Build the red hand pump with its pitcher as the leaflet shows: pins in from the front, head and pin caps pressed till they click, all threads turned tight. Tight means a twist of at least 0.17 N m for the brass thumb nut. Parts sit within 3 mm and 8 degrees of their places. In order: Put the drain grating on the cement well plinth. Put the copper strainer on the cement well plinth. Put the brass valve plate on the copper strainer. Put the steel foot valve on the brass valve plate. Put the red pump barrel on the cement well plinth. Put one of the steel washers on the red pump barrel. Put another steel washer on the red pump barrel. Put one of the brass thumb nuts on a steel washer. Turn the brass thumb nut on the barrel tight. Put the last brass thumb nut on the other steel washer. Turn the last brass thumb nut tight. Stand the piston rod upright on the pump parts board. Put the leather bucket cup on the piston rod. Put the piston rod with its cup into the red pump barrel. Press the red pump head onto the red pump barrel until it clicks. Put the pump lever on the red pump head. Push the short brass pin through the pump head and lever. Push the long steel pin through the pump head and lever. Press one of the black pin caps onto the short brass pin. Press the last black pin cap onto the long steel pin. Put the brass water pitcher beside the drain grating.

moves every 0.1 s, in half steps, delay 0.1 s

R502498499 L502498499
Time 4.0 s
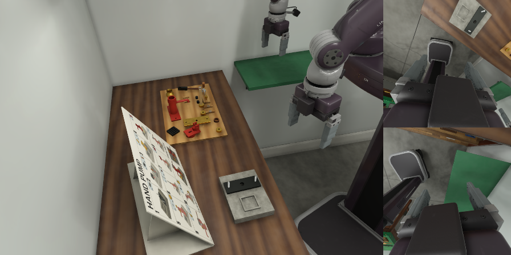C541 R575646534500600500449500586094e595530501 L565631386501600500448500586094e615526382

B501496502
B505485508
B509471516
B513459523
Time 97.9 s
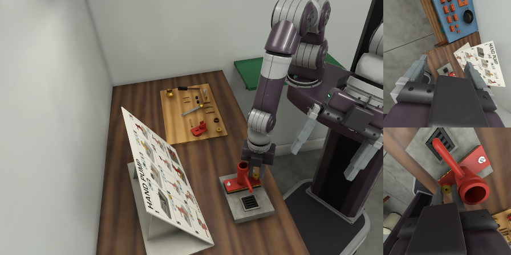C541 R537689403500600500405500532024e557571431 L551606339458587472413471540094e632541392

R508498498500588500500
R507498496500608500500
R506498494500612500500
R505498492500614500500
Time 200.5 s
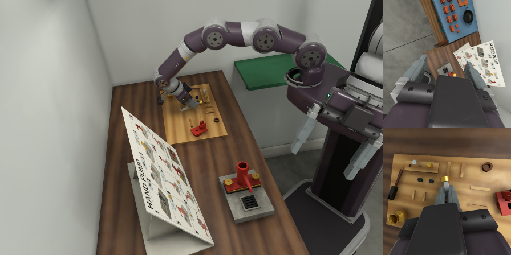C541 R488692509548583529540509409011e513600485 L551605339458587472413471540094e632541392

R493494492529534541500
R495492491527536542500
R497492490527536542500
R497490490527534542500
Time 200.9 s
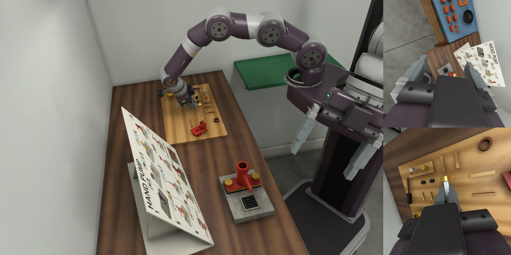C541 R486691508531588537510536407011e516591482 L551605339458587472413471540094e632541392

R496490493527534542500
R499490494527536542500
R500490496526536543500
R500488496524534544500
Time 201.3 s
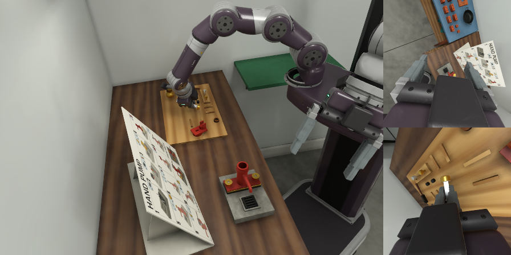C541 R485690507517587547478550416011e519585477 L551605339458587472413471540094e632541392

R502488496522534545500
R502488496522534545500
R501490497522534545500
R502490499522532548500
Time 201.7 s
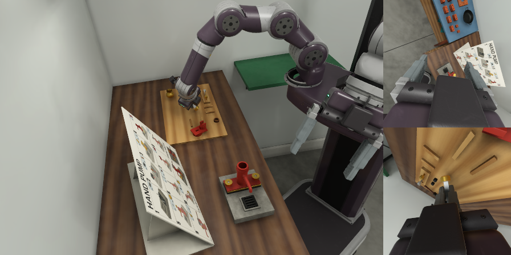C541 R484688506502580560442549436011e522584472 L551605339458587472413471540094e632541392

R504490502523530549500
R505488504523532549500
R505488504522532548500
R507488503522530548500
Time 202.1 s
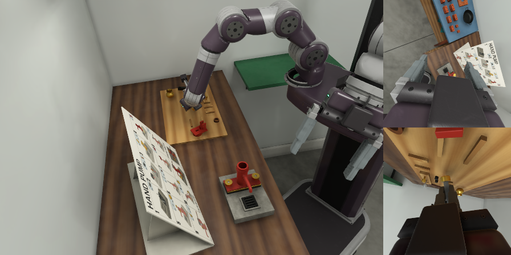C541 R484687506491568573415532459011e524587467 L551605339458587472413471540094e632541392

R507490503519526544500
R507494503514520536500
R505514501508512521500
R503530501
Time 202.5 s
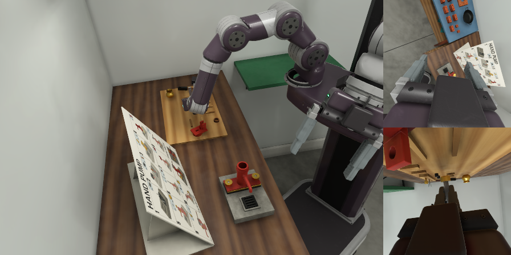C541 R485685507487552584402503483011e524593463 L551605339458587472413471540094e632541392

R502524499
R502508499500500500500
hold
hold
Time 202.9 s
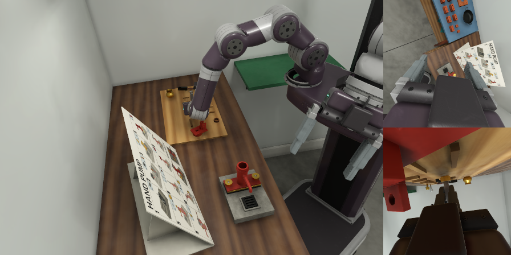C541 R485690507487550585401500485011e522598462 L551605339458587472413471540094e632541392

hold
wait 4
R501502502
R499506503
R499506503
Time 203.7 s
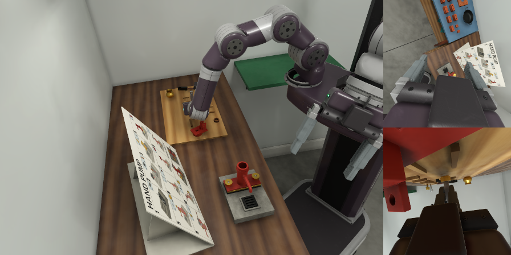C541 R485690507487550585401500485011e522598462 L551605339458587472413471540094e632541392

R503504501
R503502501
hold
hold
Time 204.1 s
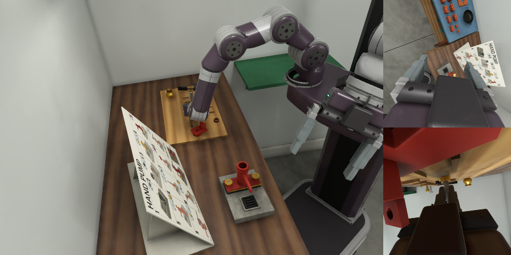C541 R485691507487550585401500485011e522600462 L551605339458587472413471540094e632541392

hold
R502498499500500500515
hold
hold
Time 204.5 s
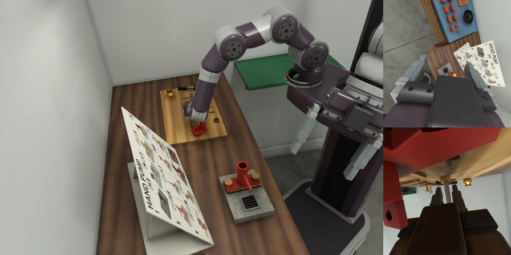C541 R485691507487550585401500485026e522600462 L551605339458587472413471540094e632541392

hold
R506490490
R509478469
R521474457493500500510
R541482459480500498500
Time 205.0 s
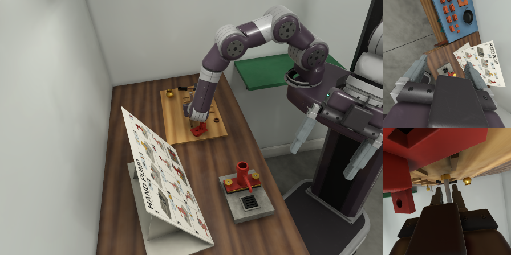C541 R485690504487550585401500485026e523598460 L551605339458587472413471540094e632541392

R566490465466502494500
R589496465455502492500
R593500465451502492500
R583504467455502492500
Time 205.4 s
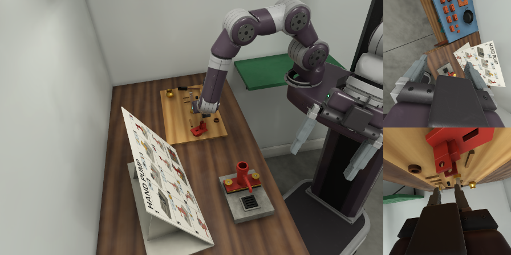C541 R495687497488565575401500485036e531584460 L551606339458587472413471540094e632541392

R558514477468502493500
R527532491484500496500
R508532498
R503516501
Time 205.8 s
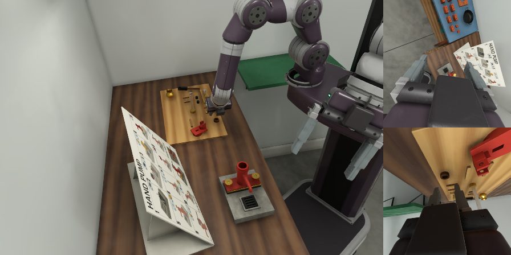C541 R510691491491583555401500485036e536577463 L552605339458587472413471540094e632541392

R503502501
hold
hold
hold
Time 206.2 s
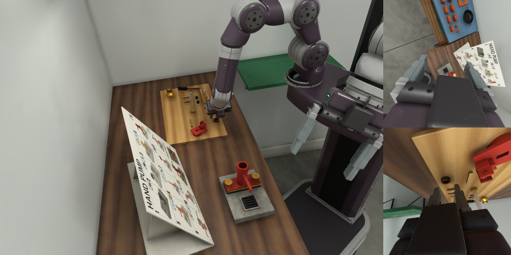C541 R510693491492584554401500485036e535579463 L551605339458587472413471540094e632541392

hold
hold
hold
hold
R503508501
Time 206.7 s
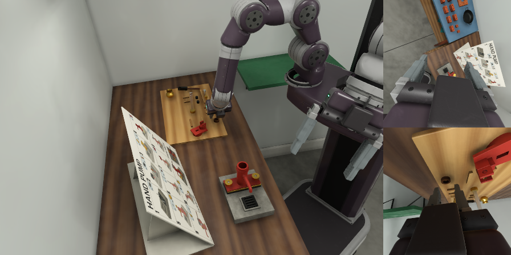C541 R510693491492584554401500485036e535579463 L551605339458587472413471540094e632541392

R503516501
R502520499
R502520499
R503514501
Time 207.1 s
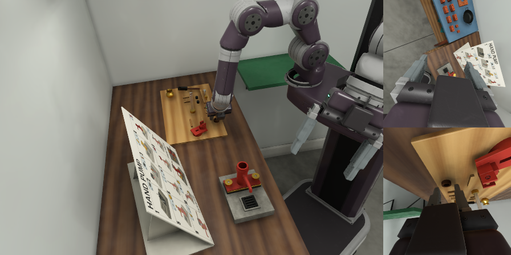C541 R510696491492583554401500485036e534581463 L551605339458587472413471540094e632541392

hold
hold
hold
R502498499500500500464
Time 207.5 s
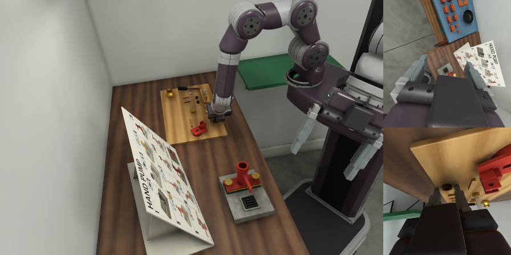C541 R510698491492584554401500485036e534583463 L551605339458587472413471540094e632541392

hold
hold
hold
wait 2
R501476502
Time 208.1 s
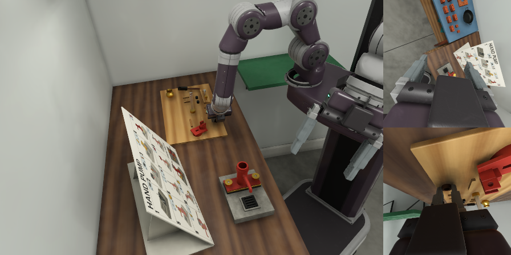C541 R510698491492584554401500485022e534583463 L551605339458587472413471540094e632541392

R498452504500498500500
R482438513502484499500
R463434527503466498500
R439424541504450500500
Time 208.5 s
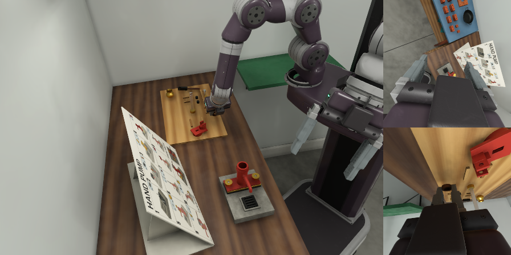C541 R507688493488583554403501476022e537576465 L551605339458587472413471540094e632541392

R423414551504440500500
R421410554507438500500
R426414551508438502500
R442434539499446503500
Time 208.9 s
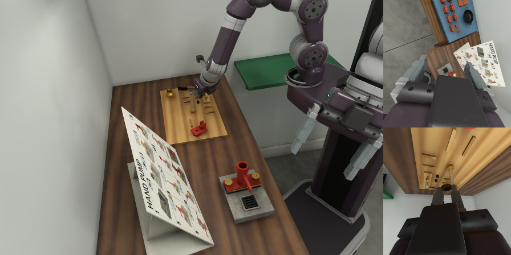C541 R491671503466582546422503438022e544564474 L551605339458587472413471540094e632541392

R461462528491458501500
R479502515491476501500
R493530504
R502526499
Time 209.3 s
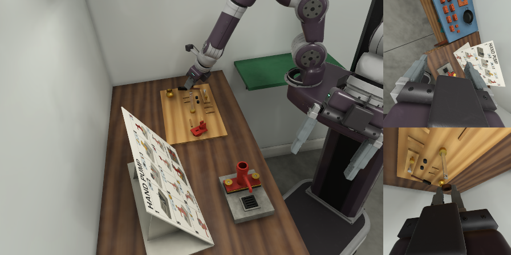C541 R484666508456584533440501420022e548560482 L551605339458587472413471540094e632541392

R503508498500500500500
hold
hold
hold
hold
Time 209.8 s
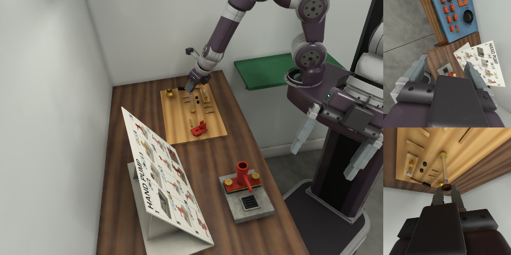C541 R484669508456584533441500420022e547563483 L551605339458587472413471540094e632541392

R502498499
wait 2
R503504501
R500512500
R500512500
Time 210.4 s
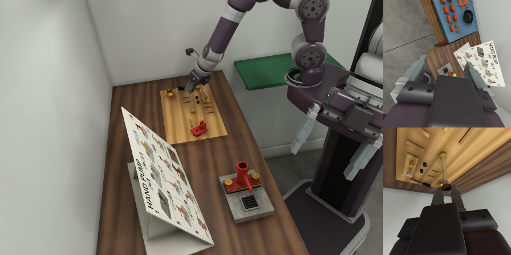C541 R484670508456584533441500420022e547564483 L551605339458587472413471540094e632541392

R503510501
R503508501
R503506501
R502502499
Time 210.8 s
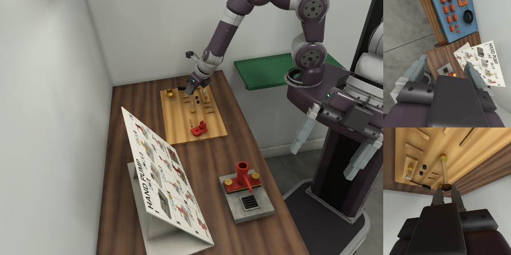C541 R483673508456584533440500420022e546566483 L551605339458587472413471540094e632541392

hold
hold
hold
R503530501
R503564501
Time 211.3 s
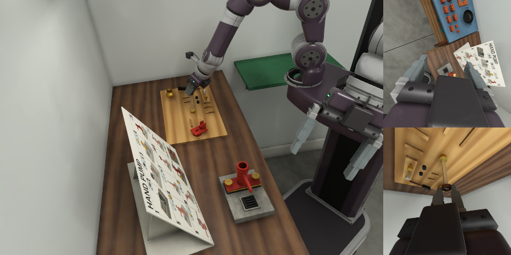C541 R483673508456584533440500420022e546567483 L551605339458587472413471540094e632541392

R503578501
R503574501
R502562499
R502546499
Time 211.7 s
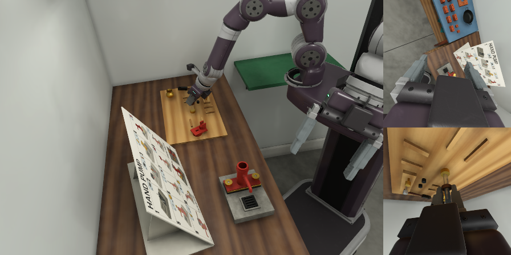C541 R483687509457584533440501420022e542580483 L551605339458587472413471540094e632541392

R503526498
R504508500
hold
hold
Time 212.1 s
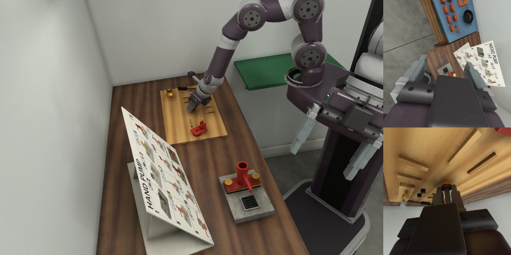C541 R483695508456584533441500420022e542586483 L551605339458587472413471540094e632541392

R502498499500500500510
R502498499
hold
hold
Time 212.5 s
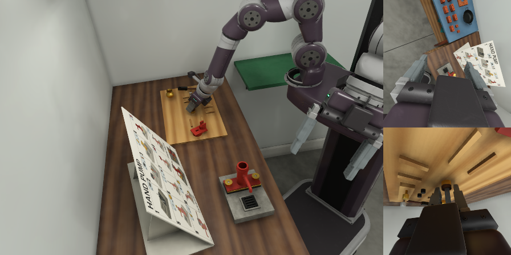C541 R483695508456584533441500420032e541586483 L551605339458587472413471540094e632541392

R503494501
R503480501
R503462501
R502448499
R502444499500502500500
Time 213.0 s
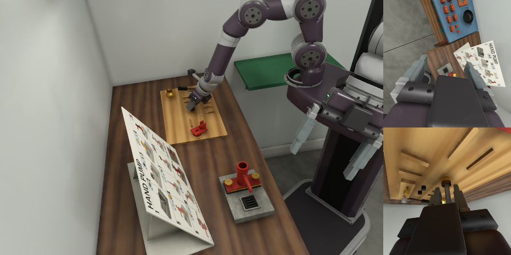C541 R483691508456584533441500420032e543582483 L551605339458587472413471540094e632541392

R502464499500516500500
R501486502499534498497
R499492505497548499500
R500486507497558499500
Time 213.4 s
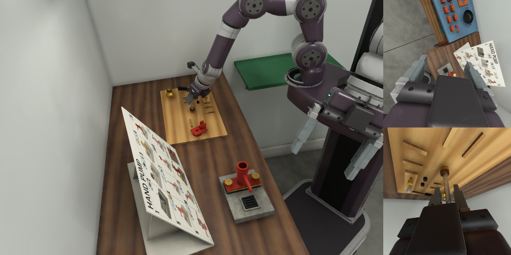C541 R483684508460584537431500427029e541575482 L552605339458586472413471540094e632541392

R505482501493564497500
R510484494490564494500
R511484491487556494500
R508486490487544494500
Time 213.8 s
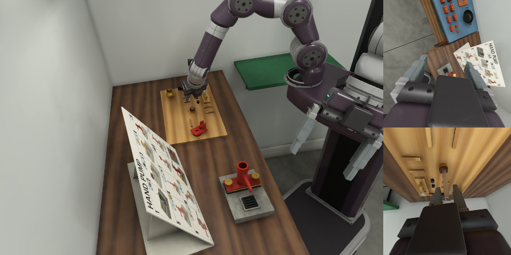C541 R483681509478586546409499459029e532573479 L551606339458587472413471540094e632541392

R505488492491526496500
R505490497497510499500
R504492500
hold
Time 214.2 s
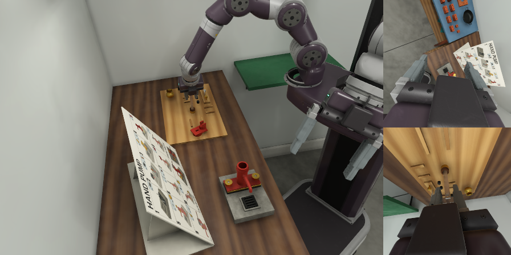C541 R485679507494590544401500485029e530571479 L551605339458587472413471540094e632541392

hold
hold
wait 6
R501496502499498498471
hold
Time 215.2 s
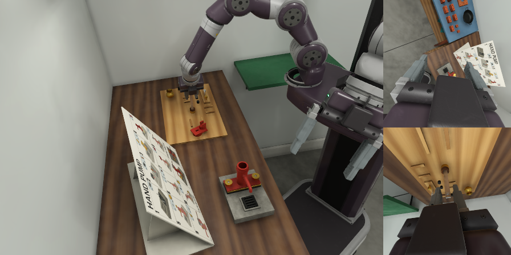C541 R485679507494590544401500485029e531571479 L551605339458587472413471540094e632541392

hold
hold
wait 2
R502474499
R504452495501498502500
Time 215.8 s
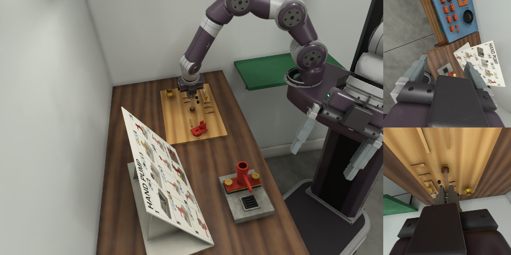C541 R485678508494590543401501485011e530571479 L551605339458587472413471540094e632541392

R509444469501486502500
R516448437500474500500
R525456406499462498500
R533462384499452498500
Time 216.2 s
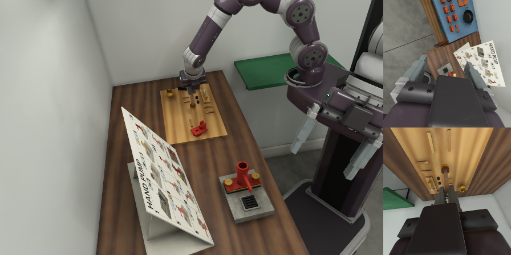C541 R486668501489590543403500475011e537563475 L551605339458587472413471540094e632541392

R538466377500448500500
R540466376500450500500
R542464375499450498500
R542464375498450497500
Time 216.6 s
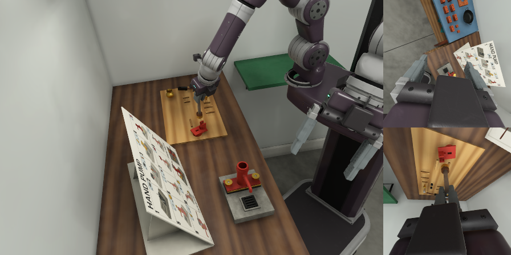C541 R494660472473589536421500439011e550555465 L551605339458587472413471540094e632541392

R543464374499450498500
R544466376497448499500
R550468377499446498500
R553470378499446498500
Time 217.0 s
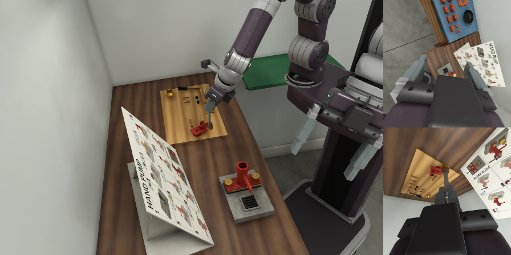C541 R503652446462589524449501414011e563550459 L551606339458587472413471540094e632541392

R554468377499448498500
R554468377497448499500
R554464377497444499500
R556464380498444497500
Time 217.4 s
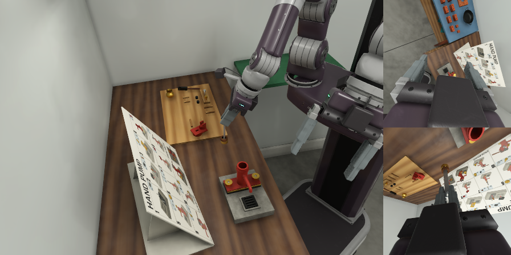C541 R513646423456589510480502402011e571547455 L551606339458587472413471540094e632541392

R554476395498448497500
R544492418496456498500
R528516453497474499500
R511534484
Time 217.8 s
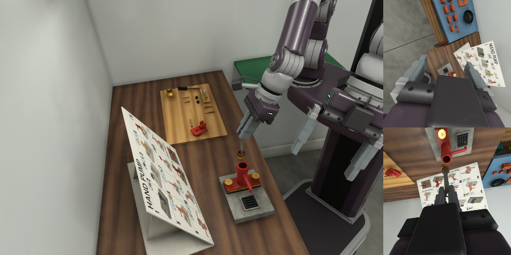C541 R523642401457590493517501401011e576546452 L552606338458587472413471540094e632541392

R502528499
R501510502
hold
hold
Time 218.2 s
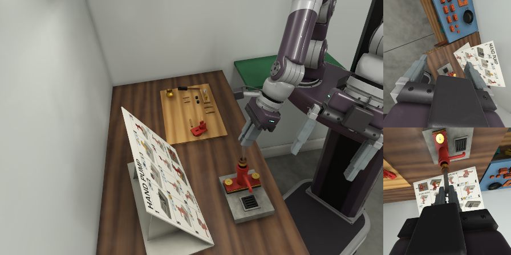C541 R524647399457590491521500402011e574548449 L551606338458587472413471540094e632541392

hold
hold
R498498501
hold
hold
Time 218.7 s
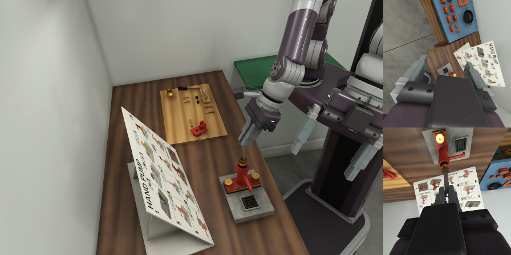C541 R524647399457590491521500402011e574548449 L551606338458587472413471540094e632541392

hold
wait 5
R505502504499500505500
R510504506497500511500
R512506504496500512500
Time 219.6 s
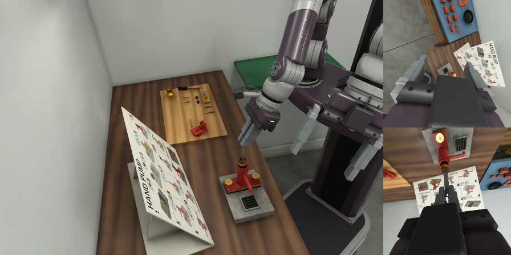C541 R524647399457590491521500402011e575548449 L551606339458587472413471540094e632541392

R512506504494502510500
R508504502497500507500
R504504502
hold
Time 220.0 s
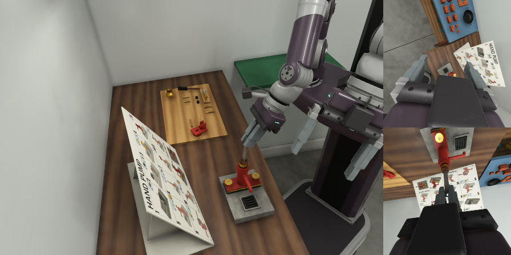C541 R526649399449585488521499402011e577549449 L552605339458587472413471540094e632541392

R502502503
hold
R503500501
R500500500501500497500
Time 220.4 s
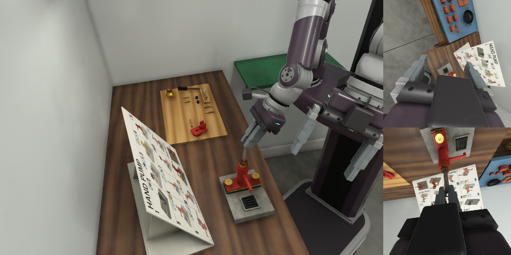C541 R526650399449585488521499402011e577550449 L551606338458587472413471540094e632541392

R497502499501500495500
R496502500500500493500
R496500500500500493500
R497498499501500495500
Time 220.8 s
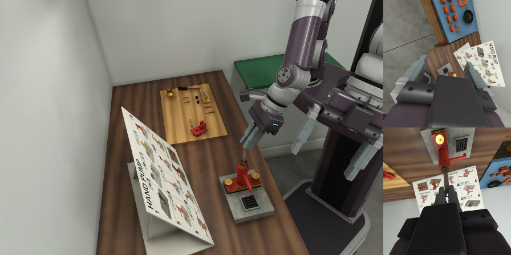C541 R526650399452587489521499402011e575549448 L551606339458587472413471540094e632541392

R497498499501500495500
R496498500501500495500
R496500500499500494500
R498500501
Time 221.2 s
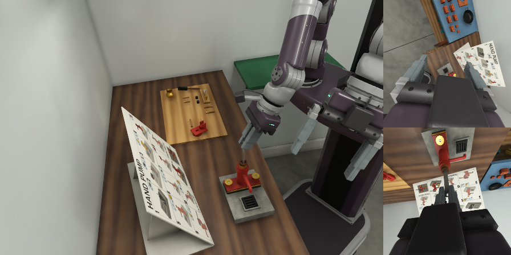C541 R525650399456589490521500402011e574549447 L552605339458587472413471540094e632541392

R501500502500500500500
hold
hold
hold
